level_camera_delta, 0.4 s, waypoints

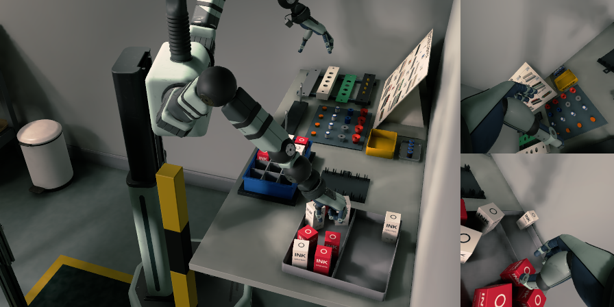R 238 945 1002, 0 100 0, 100 0 -10, 27, tips 13 12 104, 13 66 105, 5 37 62, -8 33 55. L 264 731 1609, 0 100 0, -100 0 10, 81, tips 13 10 103, 18 -89 104, 3 -89 105, -11 -90 102. Base. Camera 1076, -2 58 81, 100 3 0

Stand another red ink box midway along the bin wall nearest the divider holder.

R508516482500516500499t500500500i500500500m500500500r500500500 L500500501500500500500 B500500500
